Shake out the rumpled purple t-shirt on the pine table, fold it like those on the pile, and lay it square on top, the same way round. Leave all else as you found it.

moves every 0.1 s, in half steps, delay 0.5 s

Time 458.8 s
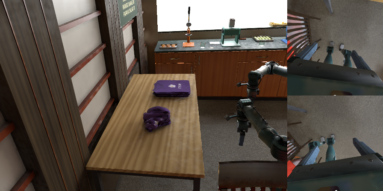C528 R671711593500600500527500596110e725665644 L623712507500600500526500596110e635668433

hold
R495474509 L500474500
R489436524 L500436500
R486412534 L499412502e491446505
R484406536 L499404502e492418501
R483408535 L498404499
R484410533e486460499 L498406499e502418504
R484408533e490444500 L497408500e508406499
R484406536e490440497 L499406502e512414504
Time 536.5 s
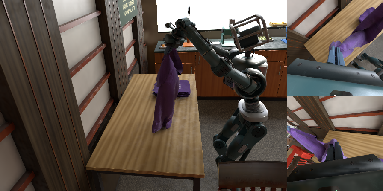C528 R542612665425548454459521589003e622638729 L527602577458583538585521549004e593609524

R505444527494514495500 L495438473518476509500
R505444527494514495500 L497438472518476509500
R505444527494516495500 L497438472517476508500
R503444528494516495500 L495438473517478508500
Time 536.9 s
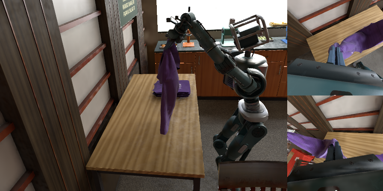C528 R542603671424550458466525591003e621632727 L527593571448578535570516569004e597605523

R505444529494514495500 L495438473518478509500
R505448527494514495500 L495444473517478508500
R503468515 L498464483511486506500
hold
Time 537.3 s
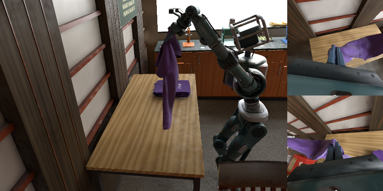C528 R543590677422552464477531592003e621623723 L526579565438570535556509583004e601601524

hold
hold
hold
hold
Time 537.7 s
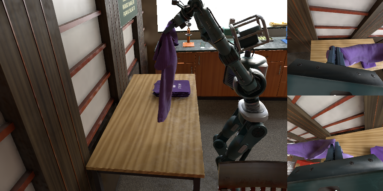C528 R544579683421553469488536593003e622614717 L525567560428562532541500591004e603596529

hold
hold
hold
hold
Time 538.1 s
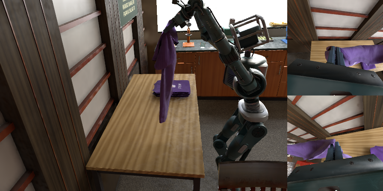C528 R544579683421553470488536593003e622613716 L525566559428561532541500591004e604595529

hold
hold
hold
hold
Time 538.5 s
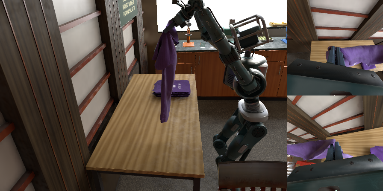C528 R544579683421553470488536593003e622613716 L525566559428561532541500591004e604595529

hold
hold
hold
hold
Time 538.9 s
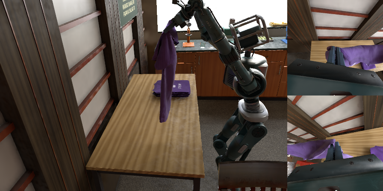C528 R544579683421553470488536593003e622613716 L525566559428561532541500591004e604595529

hold
hold
hold
hold
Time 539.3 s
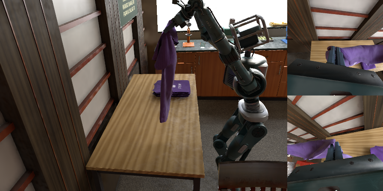C528 R544579683421553470488536593003e622613716 L525566559428561532541500591004e604595529

hold
hold
hold
hold
hold
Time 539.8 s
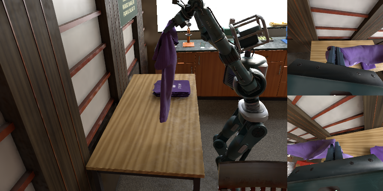C528 R544579683421553470488536593003e622613716 L525566559428561532541500591004e604595529

hold
R591490485 L591464485
R680482468 L680432471e581474442
R662482475500502500500 L665438472e571476462
R567494489
R413558510 L410560514
R291632529 L288636534e411564491
R316622531 L314624529
R425556515499500502500 L423554513
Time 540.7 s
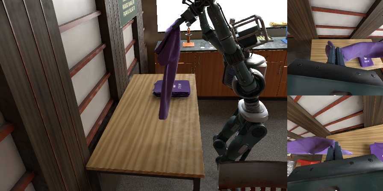C528 R562577679421553470488536593003e629614722 L543559557428561532541500591004e612593522

R581446490 L581444487
R703360469 L702360466e584434503
R686378471 L686378468e583436511
R578454488 L580452489
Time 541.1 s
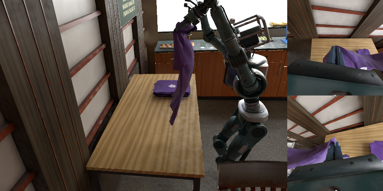C528 R551589681421554470489536593003e625621725 L533569558428562532541500591004e607598520

R415552515 L412552515
R289632533 L288634534e411564494
R311624530 L311626530e423558501
R427552512 L427552512e469522501
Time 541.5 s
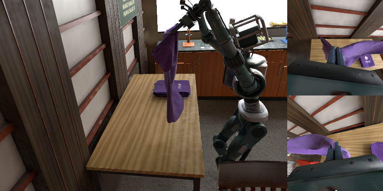C528 R561582679421553469488536592003e628618725 L542562557428561532541500591004e611595519

R585444488 L584444487e529478492
R704360470 L702360466e586436501
R685380472 L684378469
R578454488 L577454489
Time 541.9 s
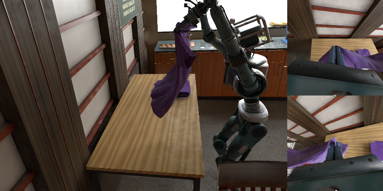C528 R551589681421553469489536593003e625622725 L532569558428562532541500591004e607599520

R422546512e485522506 L418548514
R307616529e453566509 L304618532
R329608526 L328610528
R430546511 L430546511
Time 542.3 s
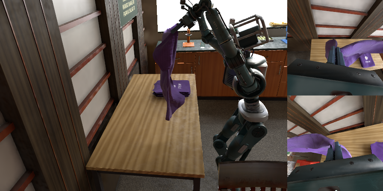C528 R561582680421552469488536592003e628618725 L542562557428561532541500591004e612595519

R521486499 L522486497
R560460491 L561458490
R545470492 L545470492
R514490498 L512490497
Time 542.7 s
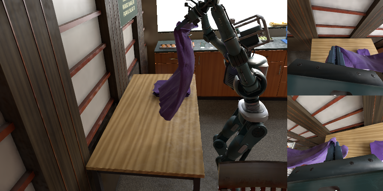C528 R553587681421553469489536593003e626620725 L534568558428562532541500591004e607598520

hold
hold
hold
hold
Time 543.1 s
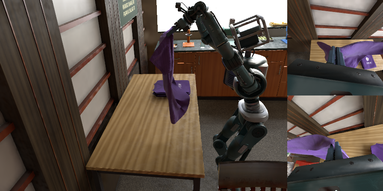C528 R550590681421553470488536593003e625622725 L531570559428561532541500591004e606599520

L500500500
hold
hold
B501503500
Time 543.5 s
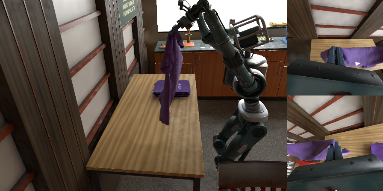C528 R551589681421553470489536593003e626621725 L532569558428561532541500591004e606599520

B505509500
B510516501
B514522501
B516527501
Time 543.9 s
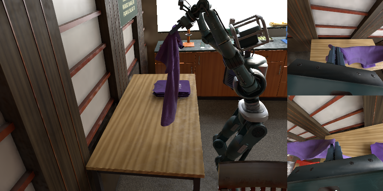C528 R551589681421553470489536593003e626621725 L532569558428561532541500591004e606599520

B518530501
B520532501
B520533501
B519531501
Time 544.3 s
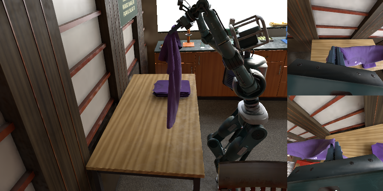C528 R549588678421553469488536592003e623621722 L530568555428561532541501591004e604599517

B516527501
B514522500
L505498504500498500500 B511517500
B506511500
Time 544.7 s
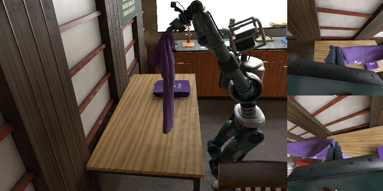C528 R539588666421553469488536592003e613621710 L520568543428561532540500591004e594599505

hold
hold
hold
hold
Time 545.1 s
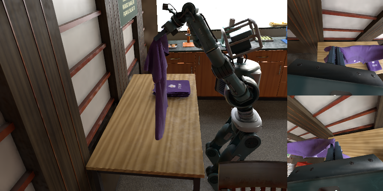C528 R529589654421553469488536593003e603621699 L510569531428561532540500592004e585599494

hold
hold
hold
hold
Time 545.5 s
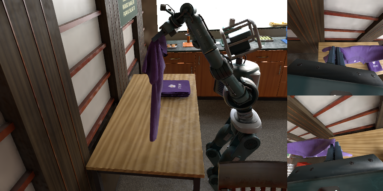C528 R527588652421553469488536592003e601621696 L509569529428561531540500592004e583599491

hold
hold
hold
hold
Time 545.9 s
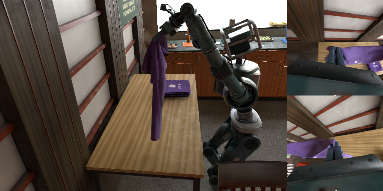C528 R527589652421553469488536592003e601621696 L509569529428561531540500592004e583599491

R531512509500500497500 L531512509498500499500
R562524518501502496500 L562524518498500496500
R575528524502502494500 L575526521498500496500
R574528522502500491500 L574526520498500496500
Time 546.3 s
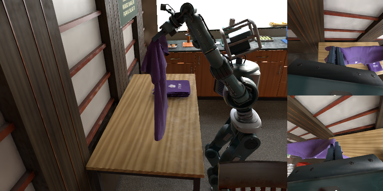C528 R527589652421553469488536592003e601621696 L508569529428561531540500592004e583599491

R570530522502500491500 L568530520499500494500
R570530522501500493500 L570530522498502493500e523506474
R571528523501500493500 L572528521498502493500
R572528521502502494500 L572526521
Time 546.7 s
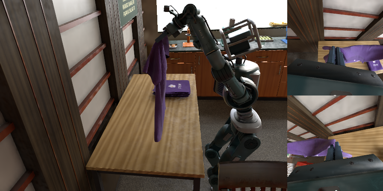C528 R533591654422554470489536593003e605623700 L515572531428562531539500592004e585601487

R571528520503502492500 L571528520498500496500
R570528522502500491500 L571530520498500493500
R571528523501500493500 L570528522
R571528523501502493500 L570526522498500496500e519496492
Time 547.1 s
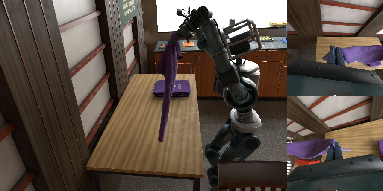C528 R549598658424559470491535593003e614628707 L531578536430565530540500592004e589603480

R572528521502502494500 L571526520497502495500e521494493
R565530521502500494500 L564530519498502493500e517496495
R530540513503500492500 L530540513498500493500
R492552507505502494500 L494550508498500493500
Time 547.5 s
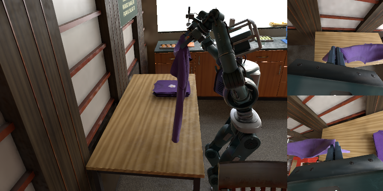C528 R565604663427563472494535594003e624633712 L547584540433568529540500592004e592604476

R475556503505502494500 L475556503498500493500
R473556505505500494500 L472558503498500493500
R461556508504502495500 L462558506498500496500
R446560511504502498500 L445560508498498496500
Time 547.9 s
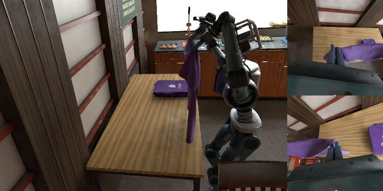C528 R581610668430566473496534594003e636639715 L562591545435570529541500591004e596604474

R437562509504502498500 L437562509497498495500
R439560510504502498500 L439560510498498496500e481518498
R439562510504500498500 L439560510497498498500e483516499
R439562510502502497500 L440560509497498498500
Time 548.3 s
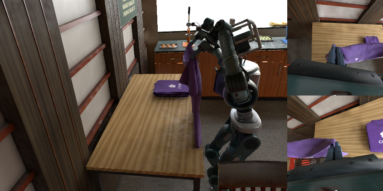C528 R577623669433571476498530595003e641644717 L558603547439574527540500591004e593608472

R439560510502502497500 L440562509498496496500
R440560509504502498500 L440562509
R441560510504502498500e481502498 L440560511498498499500
R440560509504502498500 L440560509497498498500
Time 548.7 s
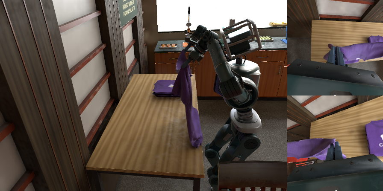C528 R565636671435573479500527596003e643647717 L546617549441577525539500592004e588613471

R439560510504502498500 L439560510498498496500
R439562510504500498500 L439560510498498496500
R439560510504502498500 L440560509497498498500e475512516
R439560510504502498500 L440562509497498498500e475512519
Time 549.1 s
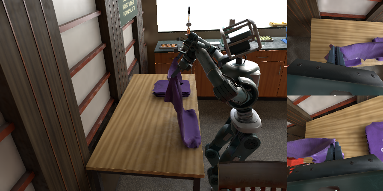C528 R551650673436575482501525597003e639650717 L532630551442579523538501593004e583618472

R441560510504502498500 L440560509500498497500e473516522
R441560510504502498500 L440560509500498497500e470520522
R440560509 L439560510497498498500e468516528
R440560509504502498500 L440560511497498498500
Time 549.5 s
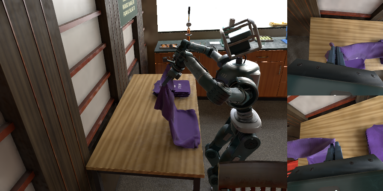C528 R537664675438577484502522598003e632651716 L518644553445581520536502593004e576622475

R439562510504502498500 L441562510498496496500
R439560510504502498500 L440562509
R441560510504502498500 L440560509498498499500
R441560510504500498500 L440558509497498498500
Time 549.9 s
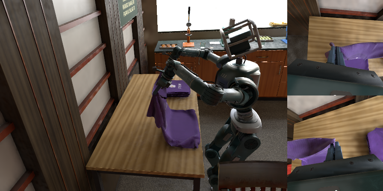C528 R524678678439578487504519598003e622654714 L504658555446582518535502594004e570625480

R439560510504500498500 L439560510498498496500e470522545
R440560509504502498500 L439562510498498496500
R440560509504502498500 L440562509497498498500
R443556508504502498500 L445556508498498499500
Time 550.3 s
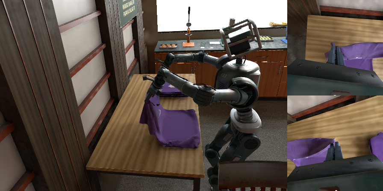C528 R510692680441580490505516599003e612659710 L491672557449584516533503594004e562630487

R465534506 L467532507
R490510503 L489508501
R502496501 L501496498
hold
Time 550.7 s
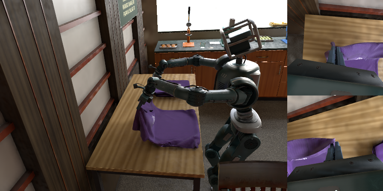C528 R496705682442581492506514599003e600663704 L477686559451586513532504595004e555636497

hold
hold
hold
hold
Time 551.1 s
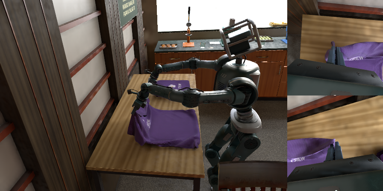C528 R488714683443582494506512599003e593666698 L469694561452587513532504595004e552641503

hold
hold
hold
hold
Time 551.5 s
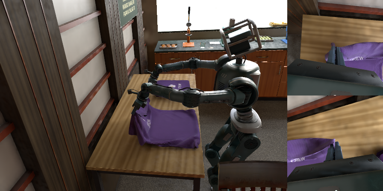C528 R489713683443582494506512599003e593666698 L469694560451587513532504595004e552641503

hold
hold
hold
hold
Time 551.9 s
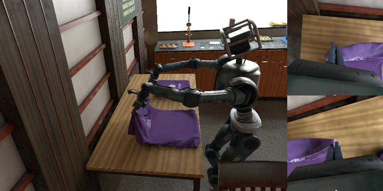C528 R489713683443582494506512599003e593666698 L469694560451587513532504595004e552641503

hold
hold
hold
hold
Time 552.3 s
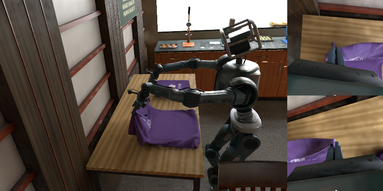C528 R489713683443582494506512599003e593666698 L469694560451587513532504595004e552641503

hold
hold
hold
hold
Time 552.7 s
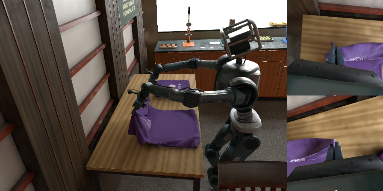C528 R489713683443582494506512599003e593666698 L469694560451587513532504595004e552641503

hold
hold
R500500500500500500540
R500500500500500500540
R500500500500500500540
R500500500500500500540
R500500500500500500540
R500500500500500500534
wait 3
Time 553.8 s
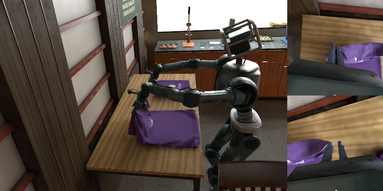C528 R489713683443582494506512599023e593666698 L470694560451587513532504595004e552641503

hold
hold
hold
hold
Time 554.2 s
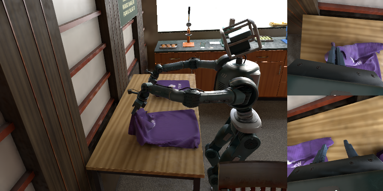C528 R489713683443582494506512599059e593666698 L470694560451587513532504595004e552641503

R516492492494512495494
R532484485489522491500
R540482485487526490500
R539484482486526489500
R538484484486526489500
R538482481486526489500
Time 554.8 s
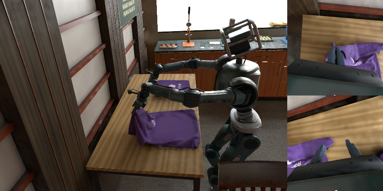C528 R489713683443582494508513599066e593666698 L469694560451587513532504595004e552641503

R538482481486526489500
R538482481486524489500
R539482482486524489500
R538484481486526489500e511488509
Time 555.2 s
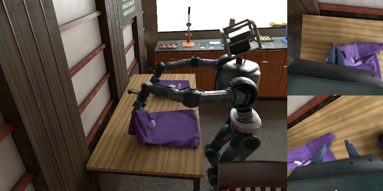C528 R498709679449586496528521594060e597664701 L469694560451587513532504595004e552641503

R532492472487528490500e505490504
R527498465491530493500e498496499
R526500464491532493500e491496495
R527502463491532493500
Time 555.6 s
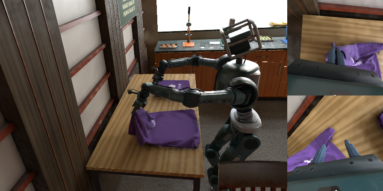C528 R506705675455589496548528583060e600662703 L469694560451587513532504595004e552641503

R527500460491530493500
R525498461491530493500
R527500463492532491500
R527502463492532491500
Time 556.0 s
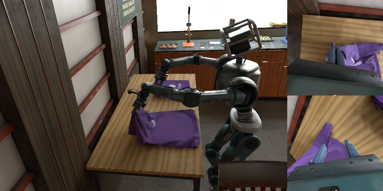C528 R513703668460592497567531568060e601660704 L469693560451587512532504595004e552640503

R525500461491530493500
R525500461491530493500
R528502461491532493500
R528502461491532493500
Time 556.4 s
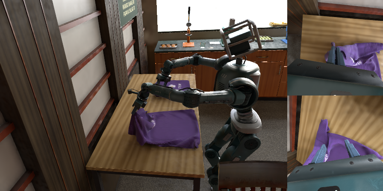C528 R519703660465594500583531547060e599660703 L470693560451587513532504595004e552641503

R528500461491530493500
R525500461491530493500
R527500460491532493500
R524500463491530493500
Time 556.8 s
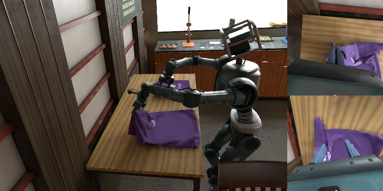C528 R525703651471596501593528524060e596660701 L470694560451587512532504595004e552641503

R514500478494518495500
R505500494
hold
hold
